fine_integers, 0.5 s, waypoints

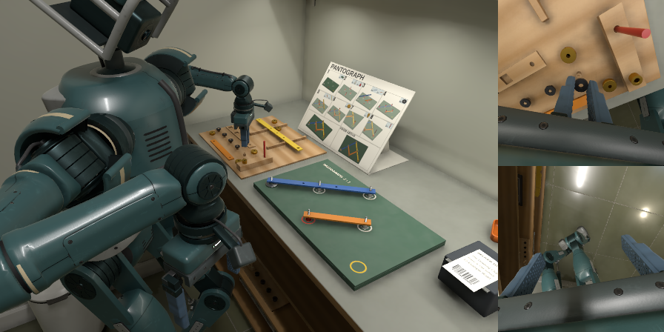R 311 -312 231, -1 0 -100, -38 -92 0, 110. L 175 476 68, 0 0 -100, -2 -100 0, 19. Base. Camera 466 -663 676, -20 83 -52, 97 22 -3
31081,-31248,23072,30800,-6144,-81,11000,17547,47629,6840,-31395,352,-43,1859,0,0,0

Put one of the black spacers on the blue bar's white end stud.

31117,-31153,23150,30801,-6145,-89,11000,27525,43083,13227,-31418,219,-15,0,-4,-8,1
